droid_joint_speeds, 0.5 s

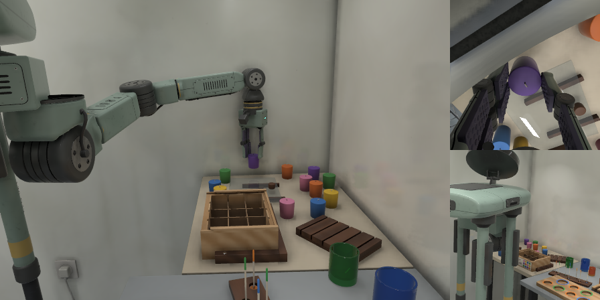R joints -60 101 88 71 81 95 132, 789 253 97, 0 0 -100, 60 -80 0, 37. Torso joints 618. Base. Camera 301 -653 386, 37 89 -26, 92 -40 -4

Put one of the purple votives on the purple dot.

[-0.18, 0.13, -0.13, 0.57, -0.17, 0.02, -0.79, 0.74, 0.000, 0.000, 0.000, 0.000]
